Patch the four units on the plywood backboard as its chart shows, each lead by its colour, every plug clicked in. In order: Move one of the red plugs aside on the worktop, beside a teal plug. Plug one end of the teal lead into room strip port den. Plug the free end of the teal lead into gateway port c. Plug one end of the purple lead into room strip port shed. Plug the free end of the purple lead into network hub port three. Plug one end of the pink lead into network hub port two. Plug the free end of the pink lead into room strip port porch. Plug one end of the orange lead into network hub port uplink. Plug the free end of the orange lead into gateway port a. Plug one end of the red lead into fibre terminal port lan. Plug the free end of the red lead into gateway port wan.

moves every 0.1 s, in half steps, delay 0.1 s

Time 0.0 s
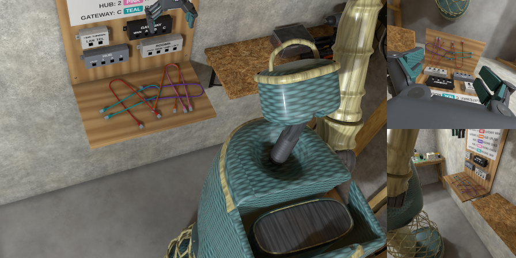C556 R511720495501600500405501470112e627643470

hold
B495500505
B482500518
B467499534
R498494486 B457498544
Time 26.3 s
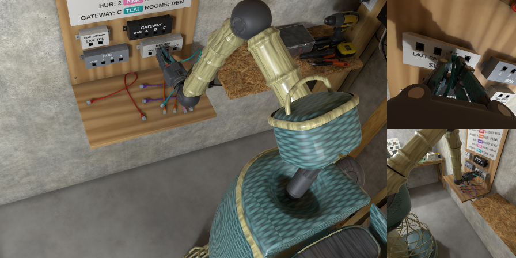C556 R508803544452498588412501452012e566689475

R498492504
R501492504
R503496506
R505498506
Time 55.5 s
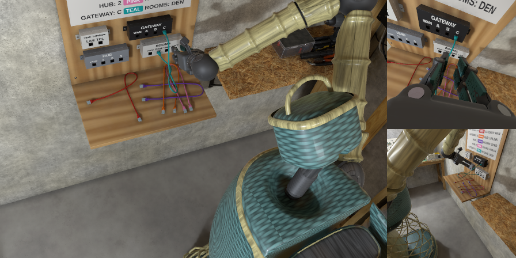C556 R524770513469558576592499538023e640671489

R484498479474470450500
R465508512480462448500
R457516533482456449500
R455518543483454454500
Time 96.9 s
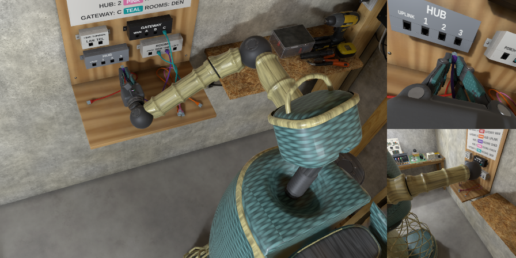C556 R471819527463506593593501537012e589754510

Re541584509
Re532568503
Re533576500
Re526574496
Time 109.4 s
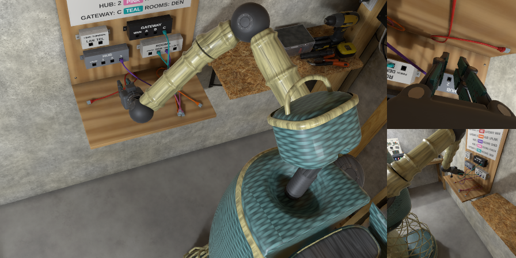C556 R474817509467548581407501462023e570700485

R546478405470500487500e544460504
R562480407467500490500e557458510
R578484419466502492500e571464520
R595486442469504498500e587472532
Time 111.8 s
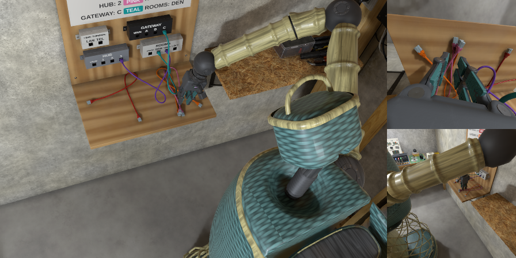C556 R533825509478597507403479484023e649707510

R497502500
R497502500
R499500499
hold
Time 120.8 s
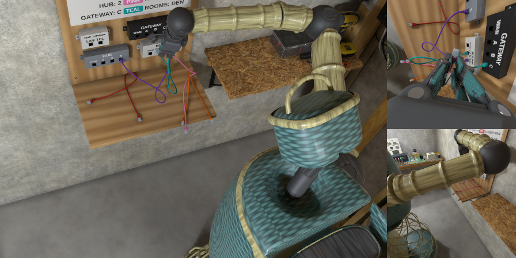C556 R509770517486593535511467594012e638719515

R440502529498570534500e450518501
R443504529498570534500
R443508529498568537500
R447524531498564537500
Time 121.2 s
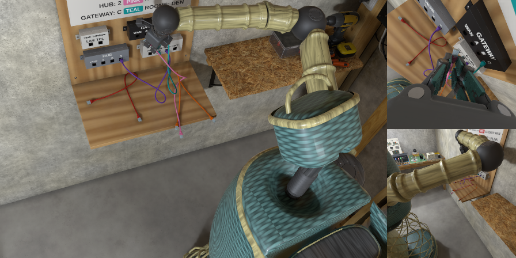C556 R496771524484589542564478573012e626721515

R454542533498558534500
R467562532499542525500
R480572526500526518500e485548508
R489566521501518513500e494548508
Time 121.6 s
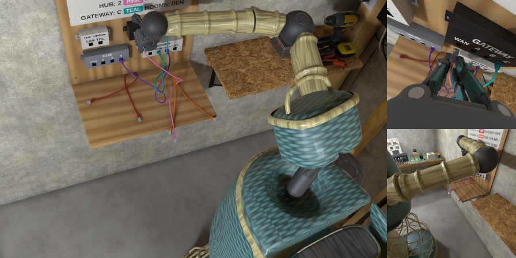C556 R487781531481586547590495544012e618727515

R495554515501512507500
R497532508501506504500
hold
R500500497
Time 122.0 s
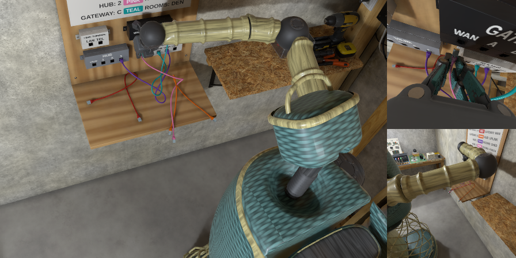C556 R486790534480585549593500537012e617735517

hold
hold
hold
R500500500
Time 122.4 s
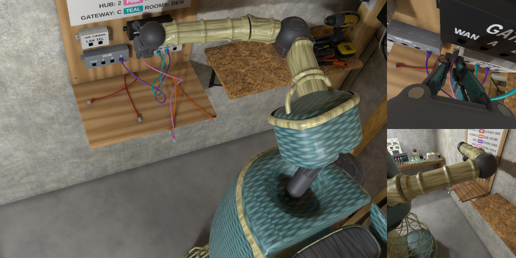C556 R486790534480585549593500537012e617735517

hold
R499498501
R494494511503500500500
R489488521508498503500
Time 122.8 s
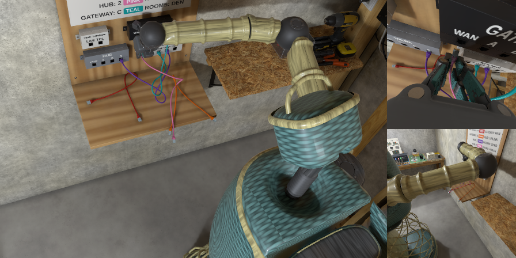C556 R486790534480585549593500537012e617735517

R494486514514498506500
R499488501522500510500
R502494496530500513500
R502496496535500515500
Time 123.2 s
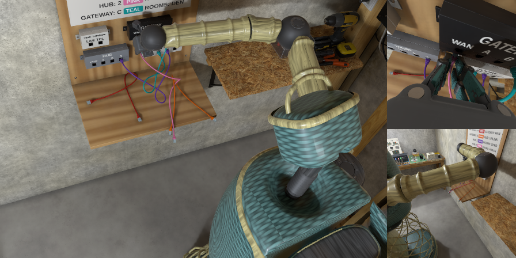C556 R485789537476577560593500537012e618734516

R502496496539500516500
R503494495543500518500e501510501
R503494495544500519500
R502494496543500518500
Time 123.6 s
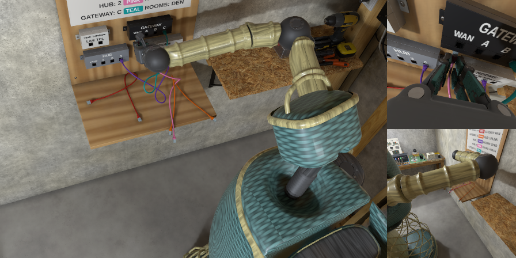C556 R485790536468553578593500538012e619735517

R502494496542500516500
R500494494539500516500
R500492494535500515500
R500490497530500513500
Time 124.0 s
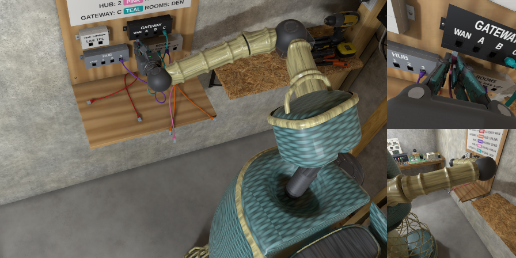C556 R485791537464525590593500538012e617739517

R500488497528500513500
R500486497523502511500
R500486497515502508500
R500488497508500503500
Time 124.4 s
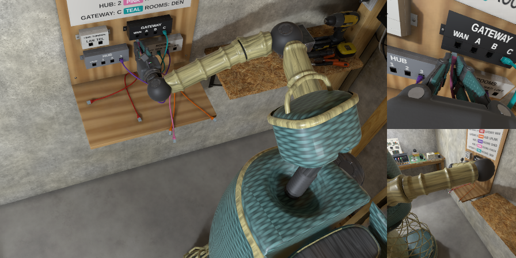C556 R485791537463508592593500537012e614741517

R502494496
R505502490
R508508479
R510512472
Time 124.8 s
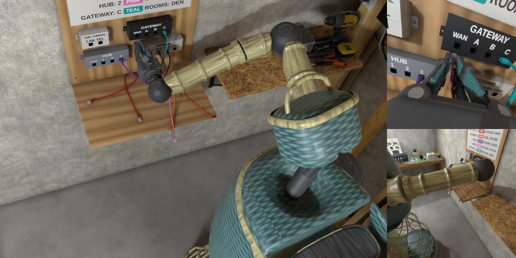C556 R485790535462506592593500538012e614742517

R507510483
R502506496
hold
hold
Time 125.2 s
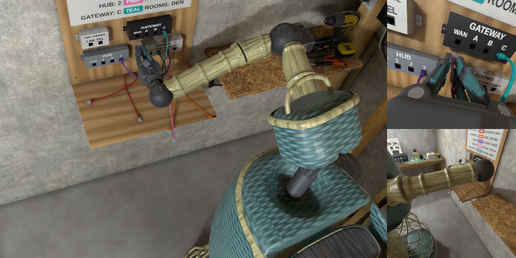C556 R486792532462505593593500538012e613743517

hold
hold
hold
hold
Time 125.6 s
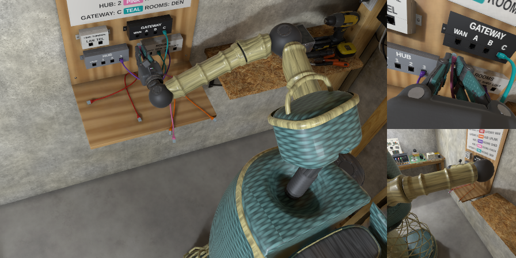C556 R487792532462505593593500538012e613743517

Re510528505
Re521556508
hold
hold
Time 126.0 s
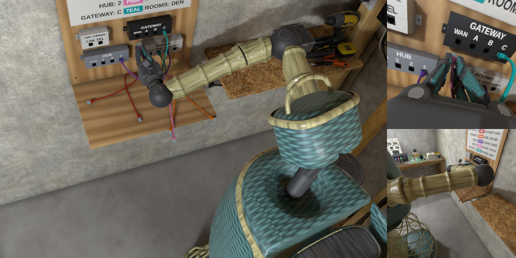C556 R486792532463506593593500537012e615749518

hold
hold
hold
R501502501
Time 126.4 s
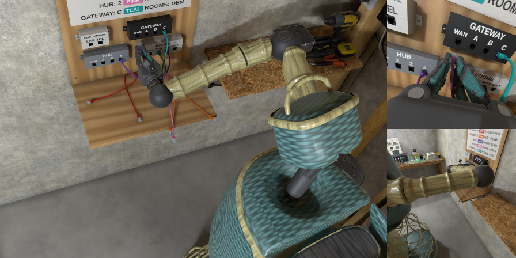C556 R486792532462505592593500538012e616750518

hold
hold
hold
hold
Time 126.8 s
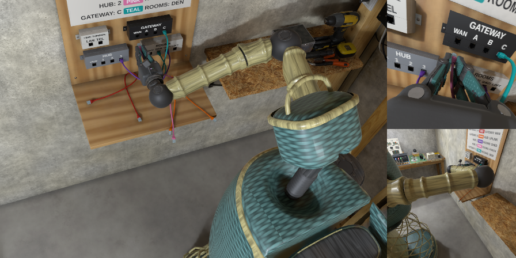C556 R487792532462505593593500538012e616750518

hold
hold
R482494489511498479500
R460488477522496456500
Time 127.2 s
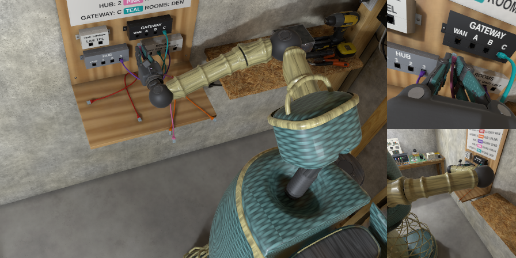C556 R486792532462505592593498538012e616750518

R441482464533496438500
R430480458538496426500
R427478455543496419500
R430480458543496419500
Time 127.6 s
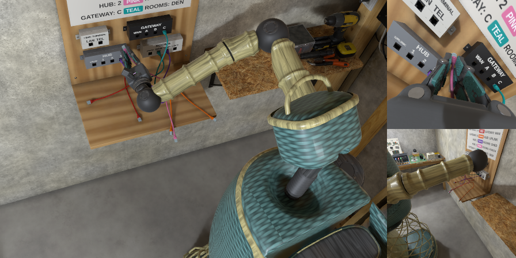C556 R473788525460500592577445533012e599735512

R444488464543498419500
R462500472546500419500
R483514483547502420500
R498526491547502420500
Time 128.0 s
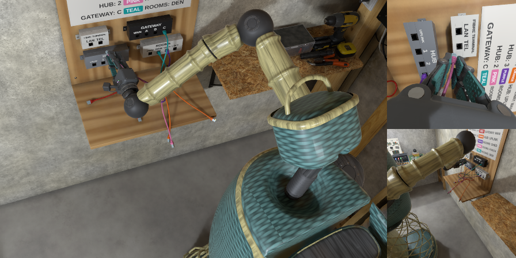C556 R463787518457494590527404507012e578717499

R504532496547504420500
R506532497547506420500
R506532497547508423500
R506532497547510423500e448488448
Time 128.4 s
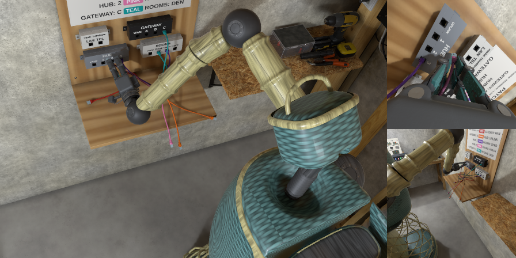C556 R463794518454488588468409472012e564706484

R506532497550512423500e470516481
R508534500550512423500e491536511
R508534500551512425500e495540515
R507530499549512429500e495534512
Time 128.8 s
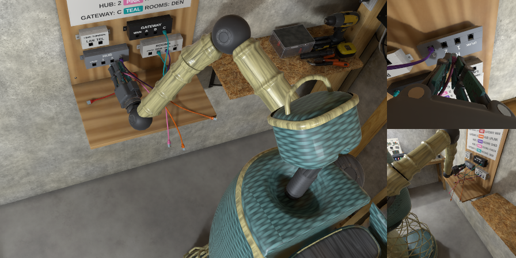C556 R465801518453483587424457451012e556708479

R501522501537510445500e496534514
R497516508523508466500e503526516
R498508510512504484500e504514510
hold
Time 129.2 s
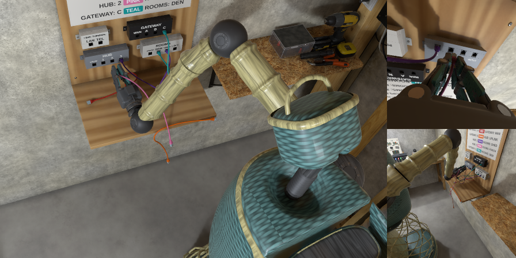C556 R465806519452479585413499451012e556715482

hold
hold
hold
hold
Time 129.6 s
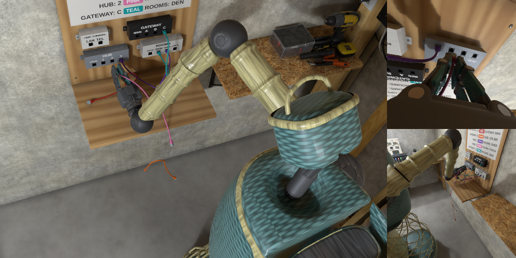C556 R465806519452479585413500451012e556716482

hold
hold
hold
hold
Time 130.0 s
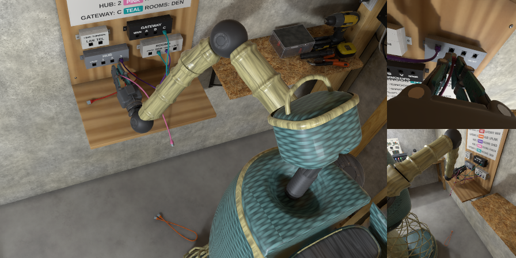C556 R465806519452479585413500451012e556716482

hold
hold
hold
hold
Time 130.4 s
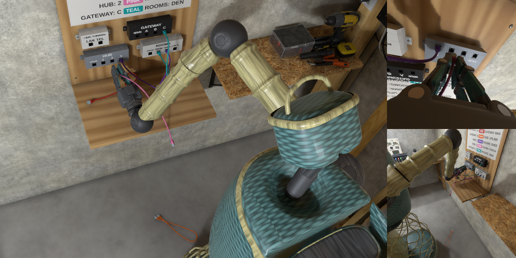C556 R465806519452479585413500451012e556716482

hold
hold
hold
hold
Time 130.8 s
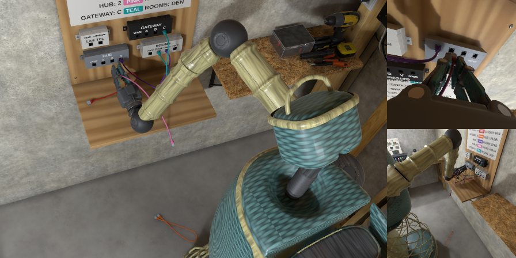C556 R465806519452479585413500451012e556716482

hold
hold
hold
hold
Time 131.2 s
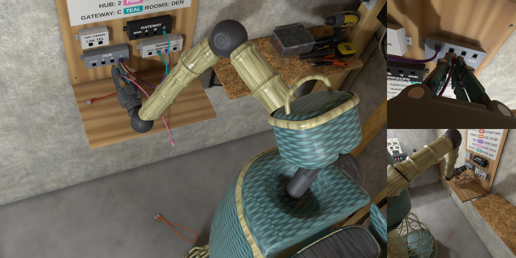C556 R465806519452479585413500451012e556716482

hold
R496498514500500497500
R491496526499500496500
R491496526
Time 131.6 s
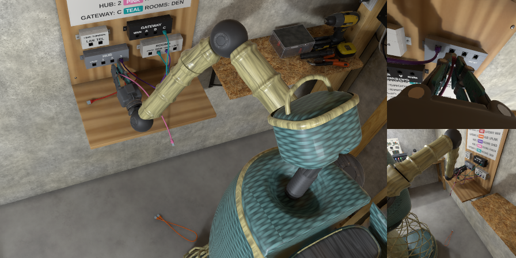C556 R465805521452479585413501451012e556715482

R493498519
R492500515
R494500511
R498498507
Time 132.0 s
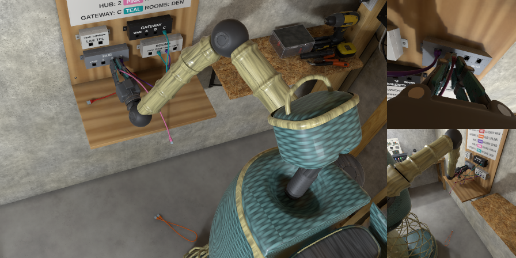C556 R463805525452480585413501451012e557716483

R498496504
R498492504501500499500
R498492504
R501494504
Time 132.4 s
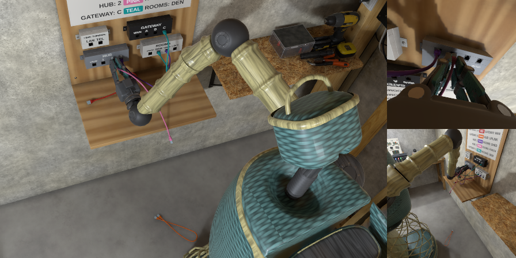C556 R463804526451481585413502451012e557715483

R504496504
R505498506
R505498506501502501500
R503500506505506503500
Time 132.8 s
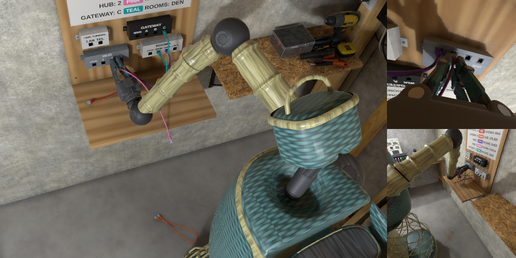C556 R463804526451481585413502450012e557714483

R498504504510512505500
R496504504512514505500
R496504504512512505500
R497504503510508505500
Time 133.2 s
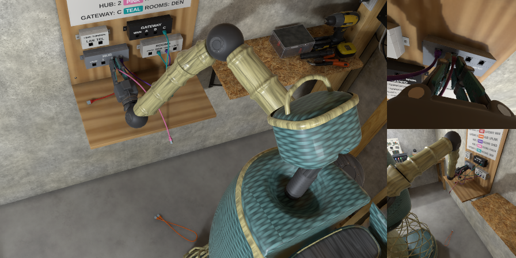C556 R462805526458473587410502457012e554719482

R499504501505506503500
R500502503
R501500501500502500500
R501500501
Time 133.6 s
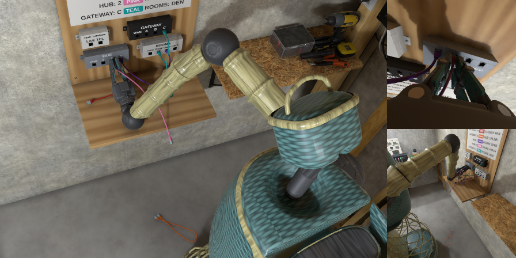C556 R462806527461469587408502460012e551723481

hold
hold
R498502507504502502500e502520509
R497504511508504503500e502536514
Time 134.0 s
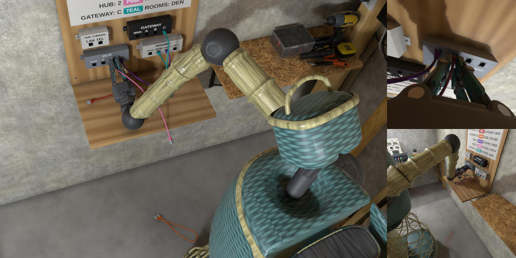C556 R462806527462468587408502460012e551723481

R497504511504504502500e509524516
R497500511496502498500e516508518
Re513506515
hold
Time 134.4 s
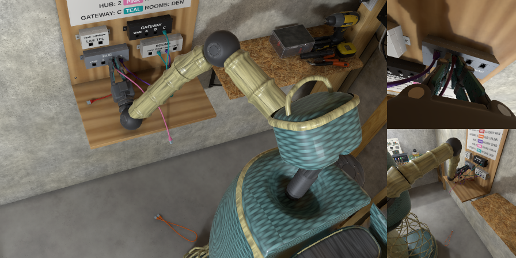C556 R461806528464466587408501462012e553728484

R501502501
R505502493
hold
R505502493
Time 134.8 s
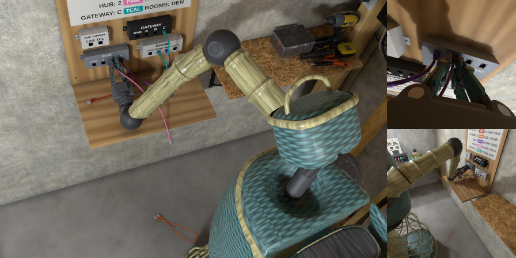C556 R461806528464466587408501462012e553728484

hold
hold
hold
R505502493499500499511
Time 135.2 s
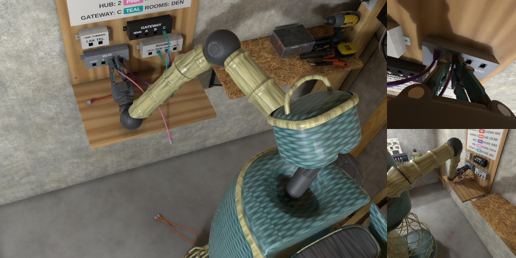C556 R461806528464466587408501462012e553728484

hold
hold
hold
R500500497
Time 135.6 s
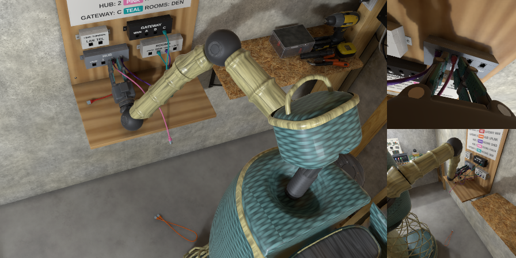C556 R462806527463467587408502462023e554728484

R503502492499500499500
R506508486496500498500
R505522485488500495500
R502540485479500492500
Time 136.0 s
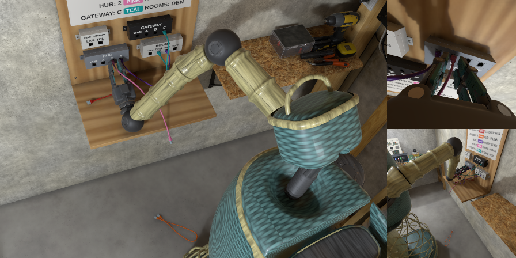C556 R462807525463468587408502462023e554727484

R500550482472500487500
R496552474468500485500
R495542461465500485500
R498536443463500485500
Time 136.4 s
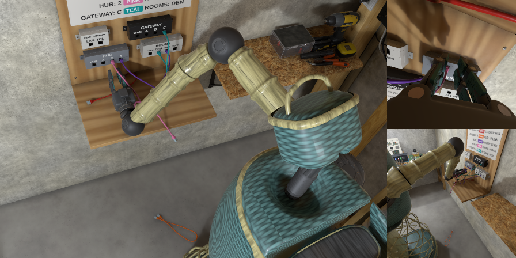C556 R462817521461492592408502461023e556727486

R509516435464502487500
R519494437465502488500e537462518
R516488458478500493500
R506494486492500497500
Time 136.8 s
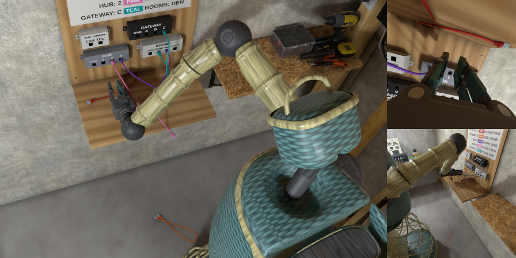C556 R464820507462520590408501461023e561721489

hold
hold
hold
R503496500
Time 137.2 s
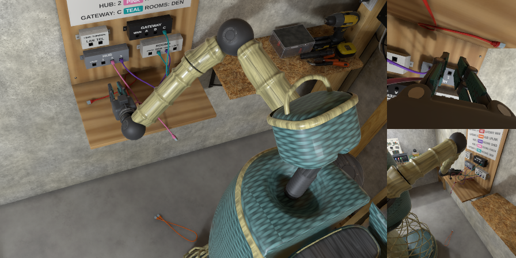C556 R464820507462522590408501461023e563720489

R501498501
R503498503
hold
hold
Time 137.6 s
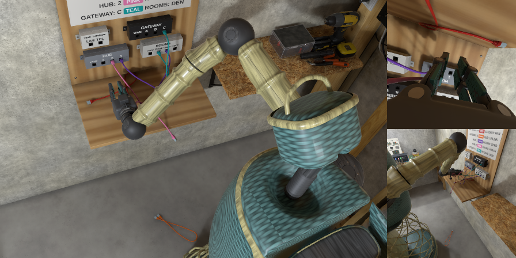C556 R465819507462522590408501461023e563720490

hold
hold
hold
hold
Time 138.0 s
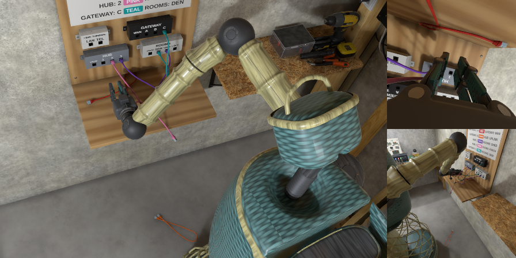C556 R465819507462522590408501461023e563720490

R506482476492500497500
R511466452479500492500
R518448430470500487500
R524442416464500484500e548442508
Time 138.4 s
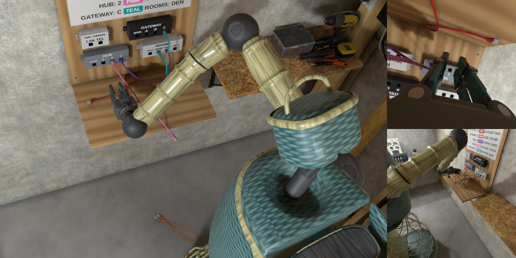C556 R467814500463532587408501461023e566715490

R540448413454502482500e563448519
R558462418449504482500e575462530
R582482432444504480500
R599502446443506478500
